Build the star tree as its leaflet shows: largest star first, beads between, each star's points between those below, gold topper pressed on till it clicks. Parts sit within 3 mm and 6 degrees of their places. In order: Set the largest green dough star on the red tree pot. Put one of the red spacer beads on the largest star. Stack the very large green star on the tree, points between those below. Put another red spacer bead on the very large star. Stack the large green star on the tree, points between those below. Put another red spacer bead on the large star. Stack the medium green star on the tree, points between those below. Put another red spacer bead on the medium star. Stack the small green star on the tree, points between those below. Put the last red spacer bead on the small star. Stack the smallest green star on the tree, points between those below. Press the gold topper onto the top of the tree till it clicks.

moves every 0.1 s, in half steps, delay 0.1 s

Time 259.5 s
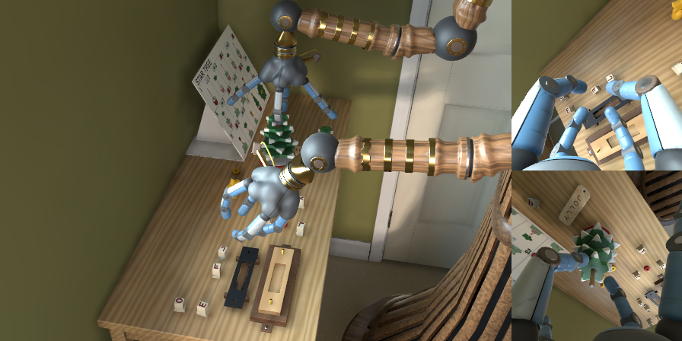C538 R517704589498600500478500402040t500470678i644500660m500530679r354500658e621645575 L489718493441579516517492598051t500535679i535500679m500465679r465500679e630641455

R516416521503502503500t500501500i502500498m500499500r499500500 L550486568523490501500e529488490
R533424546507506507500t500504498i501500499m500493497r502500502 L557502578525486501500e529488493
R549442569512508511500t500508497i498500501m500488495r506500505 L558518582525486501500e523490493
R558460585514508512500t500500501i503500497m501500500r500499500 L558530582525488501500e516492494
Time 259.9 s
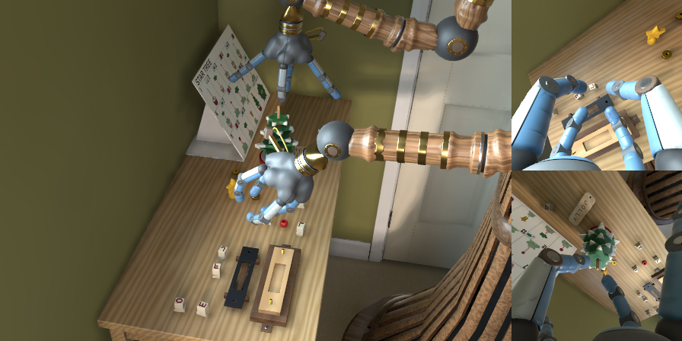C538 R521688596493600504475502403031t500474677i642500661m500524677r356500659e626646575 L500717509439576524508476597051t500535679i535500679m500465679r465500679e637639453

R560476588512508513500t500496502i505500496m500507503r495500496 L555544577526488499500e509496495
R560486591513510515500t500494503i509500492r495500496 L552554569526486499500e498500491
R560494591515510514500i505500496r497500497 L544564558527486500500e490504498
R560502588515508514500i502500498m500502501 L536572546524490500500e484508503
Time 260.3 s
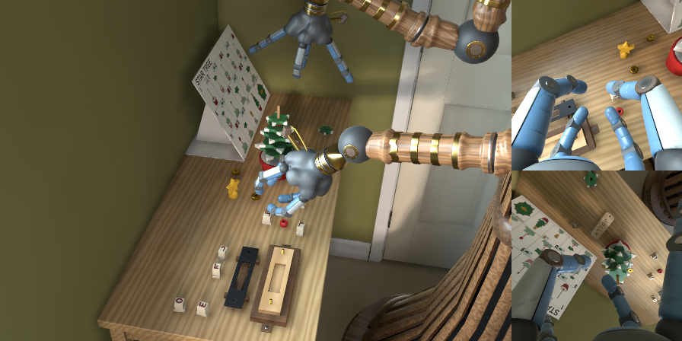C538 R533683616483598514468508405036t500472678i646500658m500527678r355500659e640648574 L511727526437571531498458591051t500535679i535500679m500465679r465500679e637638453

R560508588515508514500 L523566528518492500500e478510506
R560514588515508514500r499500499 L511548512511496501500e480508505
R559520587515510514500i502500498 L504528502e484506501
R561528585516510515500i503500497 Le492504497
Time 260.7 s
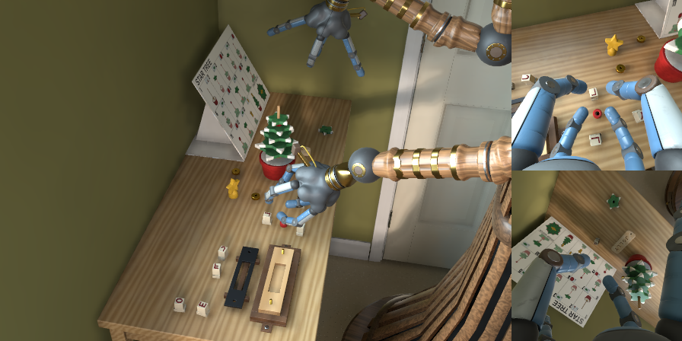C538 R544685633475594523463513408037t500472679i644500660m500529679r354500658e651648572 L515739531435567536493448585051t500535679i535500679m500465679r465500679e634640454

R558536582515508516500
R555544579515508516500
R551554575516508515500e552490486 L501500499
R546568566516510515500
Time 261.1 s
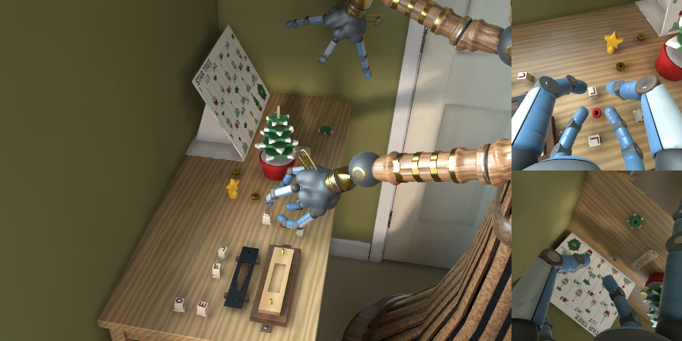C538 R557694655466587536454518413037t500472679i644500660m500529679r354500658e665646567 L515740531435567536493447585051t500535679i535500679m500465679r465500679e634640454

R538576554513508515500
R530584540512508513500
R520576522509506510500
R508554506507502507500
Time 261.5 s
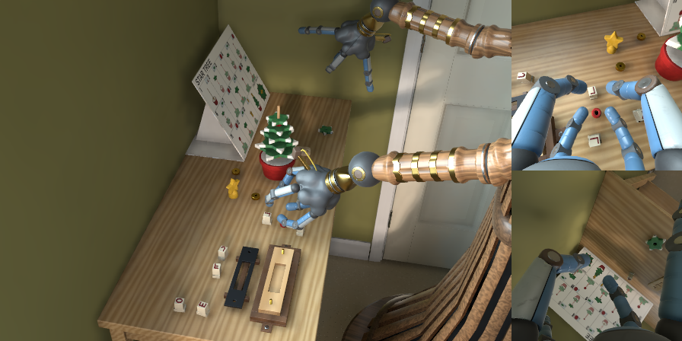C538 R565711666461580545448521417037t500472679i643500660m500529679r354500658e669645565 L515741531435567536493448585051t500535679i535500679m500465679r465500679e633640454

R503530497
hold
hold
hold
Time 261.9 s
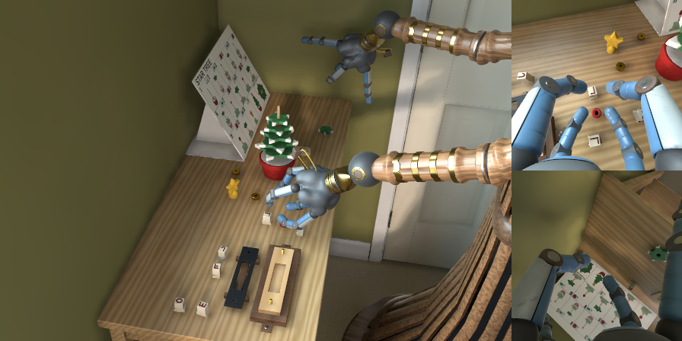C538 R565716667459578547447521418037t500472679i643500660m500529679r354500658e670645565 L515741531435567536493448585051t500535679i535500679m500465679r465500679e633640454

hold
hold
hold
R500498497
L502498496
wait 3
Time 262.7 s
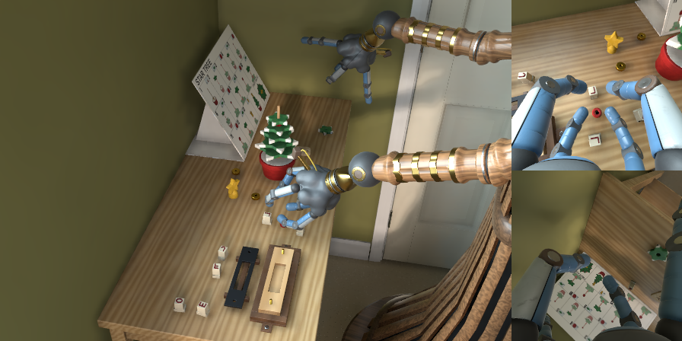C538 R565716667459578547447521418037t500472679i643500660m500529679r354500658e670645565 L515741531435567536493448585051t500535679i535500679m500465679r465500679e634640454

L499510499
L499520499
L500532500
L500536500e481508509
L500532497e481508503
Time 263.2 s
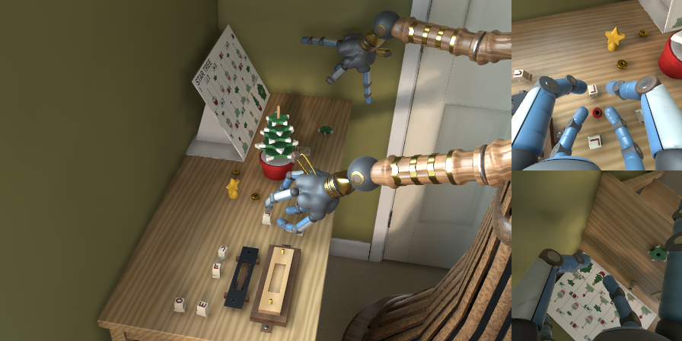C538 R565716667459578547447521418037t500472679i643500660m500529679r354500658e670645565 L515745531435567536493448585051t500535679i535500679m500465679r465500679e632641456

L501522499e487506501
Le493502501
hold
L503500497
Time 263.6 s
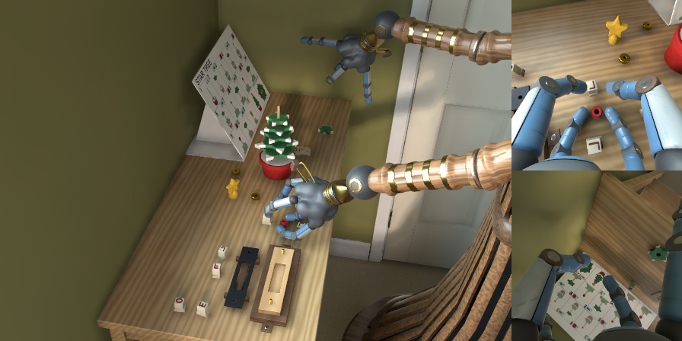C538 R565716667459578547447521418037t500472679i643500660m500529679r354500658e670645565 L514750531435567536494448585051t500535679i535500679m500465679r465500679e629642457

hold
R500498497 Lt500497500i497500500m500503500r503500500
Lt500492500i491500500m500509500r509500500
L503500497t500497500i498500499m500503499r502500499
